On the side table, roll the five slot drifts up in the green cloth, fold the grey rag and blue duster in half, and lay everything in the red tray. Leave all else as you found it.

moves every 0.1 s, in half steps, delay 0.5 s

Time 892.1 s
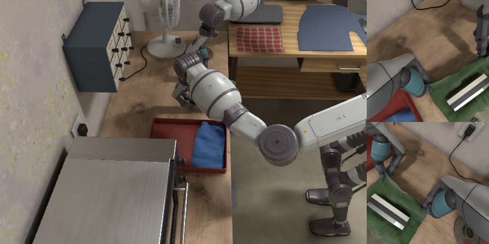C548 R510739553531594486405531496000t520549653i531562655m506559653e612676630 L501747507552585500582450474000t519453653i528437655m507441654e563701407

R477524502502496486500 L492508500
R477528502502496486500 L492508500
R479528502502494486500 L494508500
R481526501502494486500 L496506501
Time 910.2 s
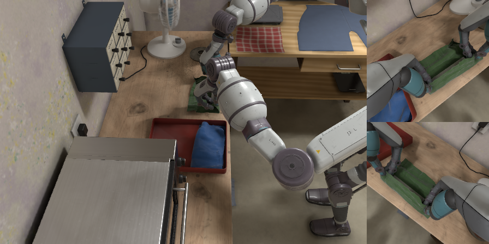C548 R527747550534593486406533489010t521542653i530573654m506573654e621679635 L520746505537593507590467472012t522458653i530425656m506426654e572707388

R496500499497500518500 L496502501504500518500
R494500498497500520500 L495502503505500520500i500501500e512506480
R494502500496500522500 L493504502506500522500
R492506498496500524500e525502513 L491504502508500523500
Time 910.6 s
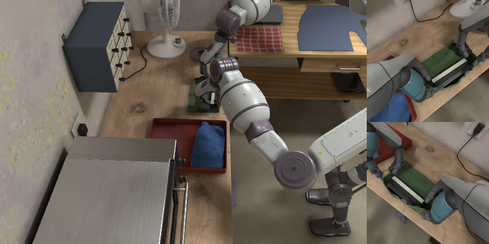C548 R526747549526595486404525488027t521534653i530582654m506582654e624680637 L520746505529595509593475472028t522466653i530417654m506418654e573709386

R491508502498500524500 L492508500508500523500
R492510500498500522500 L492510500507500521500
R494510500497500520500 L494512500505500518500
R498510501497500518500 L496510501504500516500
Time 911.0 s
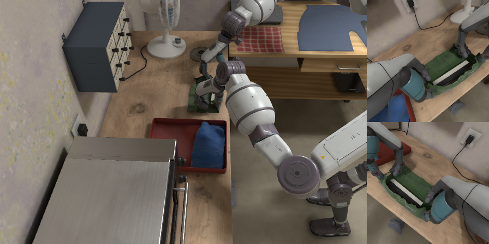C548 R524747549513598484401511488026t521534653i530581654m506582655e629681639 L518747505515598513595489471027t522466653i530418655m506419654e576710382

R500510500498500516500 L500512500505500514500
L502506501504500509500
hold
R500500500
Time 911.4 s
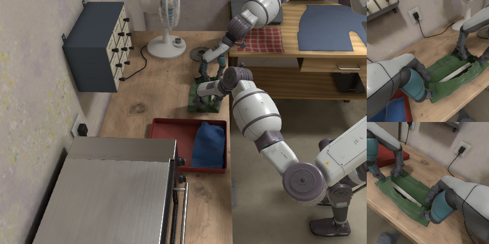C548 R522749549497598482401495488026t521534653i530581654m506581655e634682641 L515748506500598518596505471027t522466653i530418655m506419654e580714379

hold
hold
R502492499507500506500t500499500i500501500m500501500 L504492501492500506500t500501500i500499500m500499500
R505486495512500509500t500496500i500504500m500504500 L508486502487498511500t500504500i500496500m500495500
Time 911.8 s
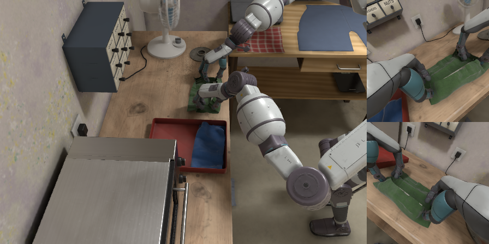C548 R521750549490598481401487488026t521534653i530581654m506581655e636684642 L515749506494598520595512471027t522466653i530418655m506419654e582716377

R510486492511500507500t500492500i500507500m500508500 L511486507t500508500i500492500m500492500e489490511
R512494495t500492500i500507500m500508500 L511492507497500503500i500493500m500493500
R511500497t500495500m500505500 L509498506
R509506498 L509508506
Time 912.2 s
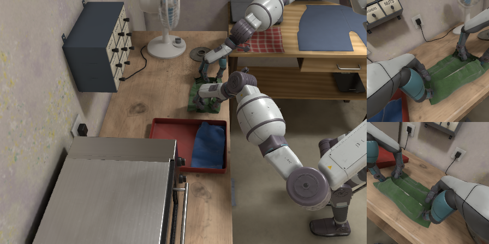C548 R521749549488598483402486488027t521534653i530582654m506582655e637684642 L515749506492598518595513471028t522466653i530418655m506418654e582716378

R505508497 L505510505
R502512499 L501514502
R500512500 L498514501
R498510499 L498514501
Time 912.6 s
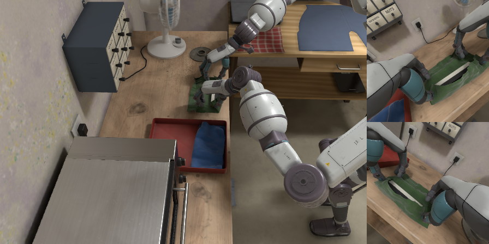C548 R524748548485598488402484487043t521526653i530589654m506590655e637684642 L517747507488598514594516471043t522473653i530410655m505410654e581715379

hold
hold
hold
hold
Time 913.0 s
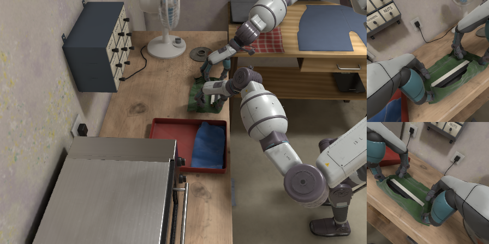C548 R524750548485598488402484488043t521526653i530590654m506590655e637685642 L518750507488598514594516471044t521474653i530410655m505410654e581716380

hold
R498504499 L500504500
R498508499 L500510500
R498512499 L498514501
R498516499 L498516501
hold
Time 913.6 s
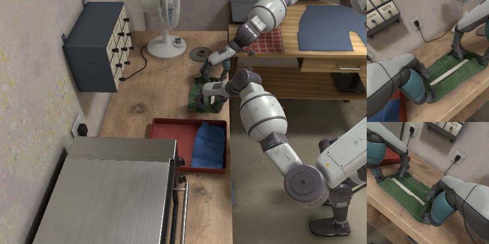C548 R524750548485598488402484488043t521526653i530590654m506590655e637685641 L517751508488598515594516471044t521474653i530410655m505410654e582717380

Rt501499500 Lt500501501
R496516499 Lt500502501
L496516501t500502501
Lt500502501
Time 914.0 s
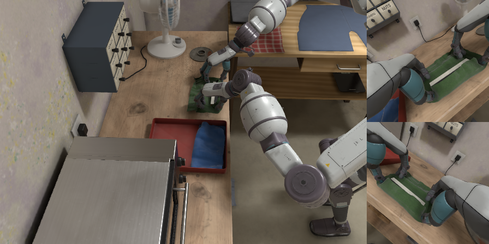C548 R524751548485598488402484487043t521526653i530590654m506590655e637686641 L518752508489598515594515471043t521473653i530410655m505410654e582717380

Lt501503501
Rt502498501
hold
hold
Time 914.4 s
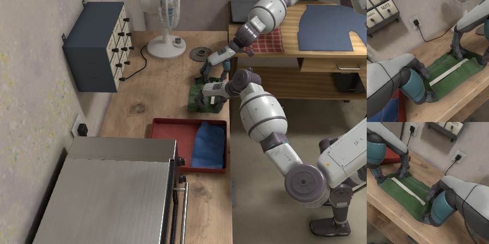C548 R524751548486598488402485487043t520526653i530590654m506590655e637686641 L518752508489598514594515471043t521473653i530410655m505410654e582717380

R498504501496502501500t501502501i500498501m500497500 L501506502501502502500t500497500i500504500m500503500
R499492502492502500500t501503500i500499500m500498500 L506494502503504503500t500493500i500508500m500507500
R502484501t501510498i500494499m500496499 L510484503507506504500t500490500i500510500m500510500
R505478497496500499500t500503500i500497500m500499500 L515476506511506505500t500489500i500511500m500511500
R505478495499500496500t500499500i500500501 L518476509512508503500t500490500i500506500m500510500
R499482496500500492500i500502501 L515478514510510501500t500497500i500506500m500505500
R488490497501500488500i500501500 L505484520510512501500t500499500i500502500m501500500
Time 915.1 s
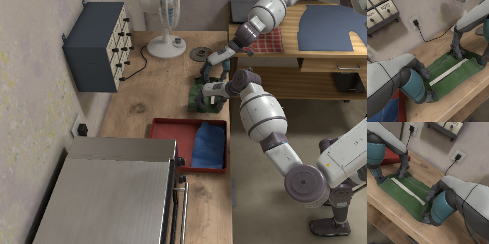C548 R524751548487598486402485488040t521527654i530589655m506588655e637686641 L518751508489598515594515470037t521471653i530414655m505413654e582717380

R480498497502500486500 L497492526510512501500t501493498i500507498m500502499
R476502496502500486500 L491498525508510500500t500499500i500501500m500502500
R473502499502500484500 L488500520506510500500t500497499i500503499m500501499e493492504
R471502500502500484500 L486502513504506499500t501492497i500506498m500502499
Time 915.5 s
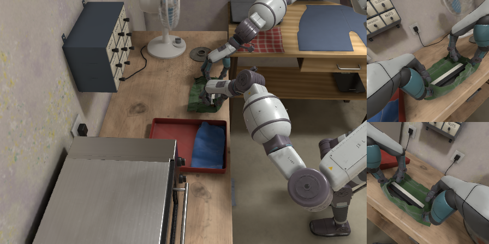C548 R525746547490598484401488489037t521530653i530587655m506587655e637684642 L521746510488597523592519465015t521459653i530424655m505425654e584717377

R468504502503500482500 L487504509t500499500i500501500m500500501
R466504503503500482500 L490506506t500496499i500502499m500502500
R465500505503500482500e456490478 L493504502t500492498i500505499m500504499
R479498502 Lt499504501i500496501m500499500
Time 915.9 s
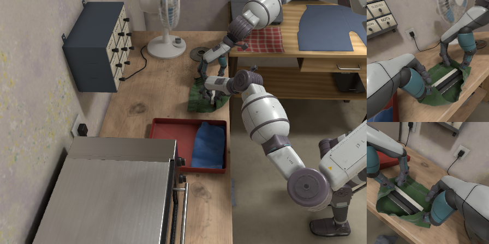C548 R521746546500599485401498488037t521529653i530587655m506588655e630683639 L520745515490595529589522459010t522457653i530428654m506427654e583717378

R492500500501500496500 L500500500m500498501
hold
Lt500503501
R502500501
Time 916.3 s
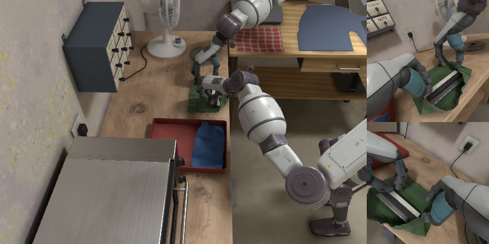C548 R514747547513598487401512488037t521529653i530587655m506588655e620682634 L518746517491595530588522459000t522450651i530433653m506429654e582717379

hold
hold
hold
hold
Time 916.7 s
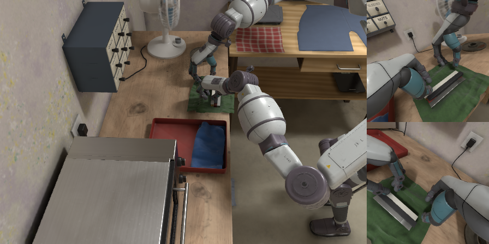C548 R513746547515598487402514488037t521529653i530587655m506588655e619682633 L518746517491595530588522459010t521457653i530427654m506427654e582717379

R491496502505502497500 L500498500501502498500
R483490502511506497500 L502496501
R472482503518510495500 L501498498501500498500
R468480504521512491500 L501500498
R465484507516516488500 L500500500
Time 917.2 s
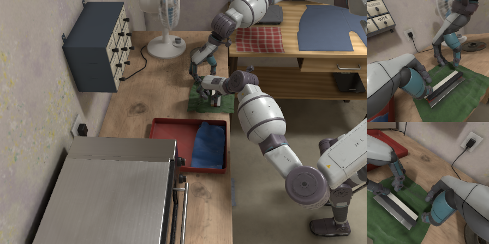C548 R513746547515598487402513488037t521529653i530587655m506588655e619682633 L518746517491595530588522459010t521457653i530427654m506427654e582717379

R464498509510520486500
R466510509504524485500
R470516511500524485500e465498470
R477520508500524485500
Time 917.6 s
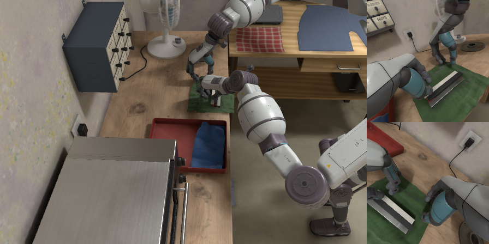C548 R509743549519598496402519496037t521529653i530587655m506588655e611680628 L518745517492595531589521458010t521457653i530427654m506427654e582716378

R486522506499526487500
R498522501498526491500
R509520498499526496500
R522512496500518500500
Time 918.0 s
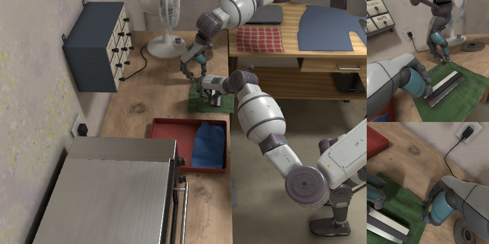C548 R502744551529596496405530513037t521529653i530587655m506588655e603680621 L518745517492595530589521458010t521457653i530427654m506427654e582717379

R529506491501510502500
R527500491501504504500
R521500493501500504500
R509500496
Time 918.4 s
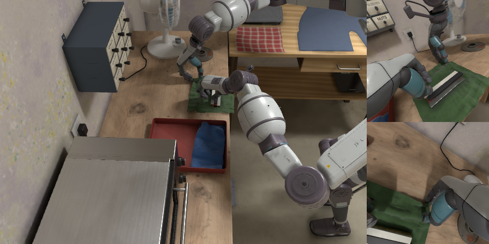C548 R501749551535593488412537530037t521529653i530587655m506588655e600681618 L518745517492595531589521458010t521457653i530427654m506427654e582717379

R502502499
hold
hold
R500498500t500499500
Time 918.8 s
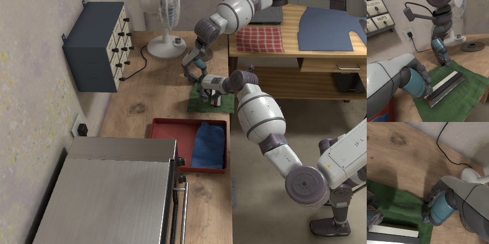C548 R507749549531594487412534534037t521529653i530587655m506588655e603682621 L518745517492595531588521458010t521457653i530427654m506427654e582717379

R500492500t500497500i500503500m500503500 L500498500t500504500i500496500m500496500
R498486499 L500496500t500508500i500493500m500492500
R501482498501498502500e499486504 L502492499t500510500i500490500m500490500
R506480493501496504500 L504492499t500511500i500489500m500489500
R513482491499490512500 L507490498499500502500t500510500i500490500m500490500
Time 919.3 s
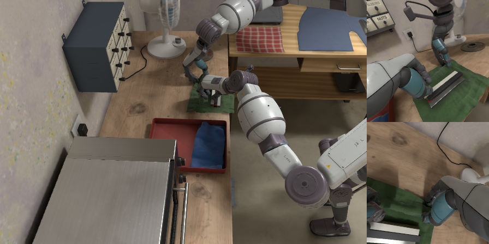C548 R507750549532594487412534534037t521529653i530587655m506588655e603682621 L518745517492595531589521458010t521457653i530427654m506427654e582717379

R515486492497484518500 L509490498501500504500
R519490491498480522500 L513492499502500507500
R520492489498478522500 L513494497502500507500
R520492487498478522500 L513494497502500509500
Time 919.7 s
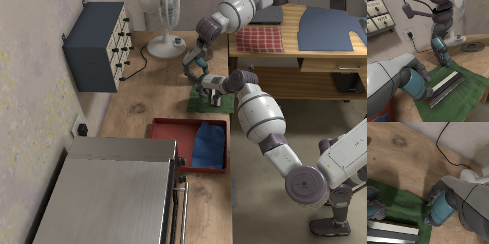C548 R507747549531594488412533533043t521526653i530590655m506590655e603680622 L518744517492595531589521458027t521466653i530418654m506418654e582716378

R522492487498480522500 L513494497502500509500
R524494488496480522500 L515498498502500509500
R524494488496478522500 L515500498504500509500
R523494490498478524500e543498526 L513504499504500509500e515510492
